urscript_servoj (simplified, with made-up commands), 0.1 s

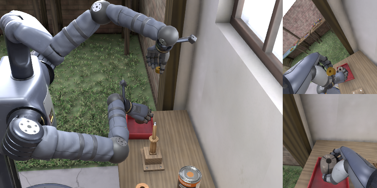R joints 62 -10 -91 79 16 -72 124, 505 257 94, 14 55 -82, 97 -25 0, 52, tips 15 12 124, 21 78 126, 4 79 126, -12 72 122, -27 74 109. L joints 129 11 -121 70 109 -115 136, 560 163 407, -1 -1 -100, 8 -100 0, 24, tips 14 -27 124, 21 -65 125, 4 -67 125, -12 -61 122, -28 -62 110. Torso joints 527. Base. Camera 294 -1014 1117, 13 81 -57, 99 -13 4
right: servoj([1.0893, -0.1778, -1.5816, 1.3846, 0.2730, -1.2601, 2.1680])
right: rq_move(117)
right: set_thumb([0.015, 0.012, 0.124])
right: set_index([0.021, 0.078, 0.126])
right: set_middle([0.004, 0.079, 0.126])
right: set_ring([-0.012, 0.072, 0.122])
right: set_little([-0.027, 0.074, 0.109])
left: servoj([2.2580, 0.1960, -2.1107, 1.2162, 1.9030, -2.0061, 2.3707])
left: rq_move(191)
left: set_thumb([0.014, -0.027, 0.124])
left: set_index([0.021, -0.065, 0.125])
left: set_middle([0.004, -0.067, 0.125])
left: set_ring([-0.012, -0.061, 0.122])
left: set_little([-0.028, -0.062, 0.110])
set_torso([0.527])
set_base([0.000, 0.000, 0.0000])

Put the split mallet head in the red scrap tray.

right: servoj([1.0815, -0.1787, -1.5851, 1.3766, 0.2653, -1.2524, 2.1699])
right: rq_move(157)
right: set_thumb([0.016, 0.029, 0.122])
right: set_index([0.021, 0.068, 0.124])
right: set_middle([0.004, 0.072, 0.124])
right: set_little([-0.027, 0.075, 0.109])
left: servoj([2.2590, 0.1962, -2.1102, 1.2168, 1.9034, -2.0069, 2.3709])
left: rq_move(231)
left: set_thumb([0.015, -0.039, 0.122])
left: set_index([0.020, -0.058, 0.123])
left: set_middle([0.004, -0.062, 0.124])
set_base([0.000, 0.000, -0.0004])
